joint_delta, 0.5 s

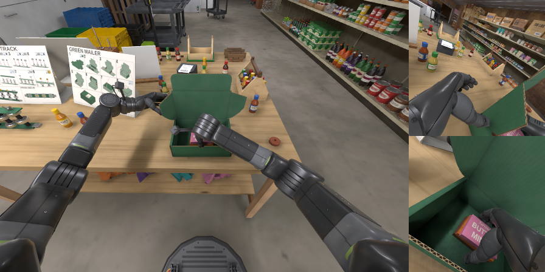R joints 54 10 -62 91 18 -86 57, 530 17 857, 2 0 -100, 100 7 2, 86, tips 15 -4 124, 21 97 126, 4 96 126, -12 98 122, -28 98 106. L joints 55 29 -31 55 108 -60 2, 634 158 966, -16 -90 -40, -98 19 -4, 84, tips 14 2 125, 21 -97 126, 4 -97 125, -12 -98 122, -28 -96 106. Torso joints 292. Base. Head 0 46. Camera 91 1 1381, 67 0 -75, 0 -100 0

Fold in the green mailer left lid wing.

R493501497490505509497502t501501500i500500499m501507500r500500500l500501500 L443579392761275757902504t502503499i500500500m500500500r500500500l500498500 B500500500
